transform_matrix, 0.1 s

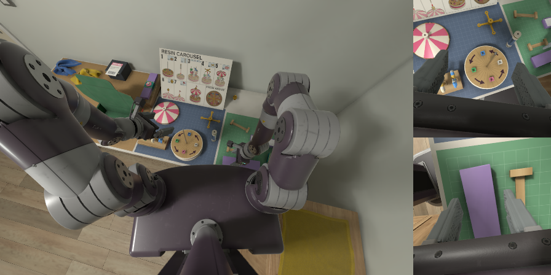R 258 -151 61, 6 29 -96, 98 -18 1, 61. L 330 175 322, 54 -42 -73, -64 -76 -3, 94. Base. Camera 1 0 889, 42 -1 -91, -2 -100 0
right matrix: 0.170 0.983 0.065 0.258 0.940 -0.181 0.288 -0.151 0.295 0.012 -0.955 0.061; gripper: 0.061
left matrix: 0.547 -0.643 0.536 0.330 -0.489 -0.765 -0.419 0.175 0.680 -0.033 -0.733 0.322; gripper: 0.094
base: 0.000 0.000 0.000

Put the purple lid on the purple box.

right matrix: 0.172 0.983 0.065 0.254 0.937 -0.183 0.297 -0.143 0.303 0.010 -0.953 0.054
left matrix: 0.545 -0.643 0.537 0.330 -0.489 -0.765 -0.419 0.175 0.681 -0.034 -0.732 0.322
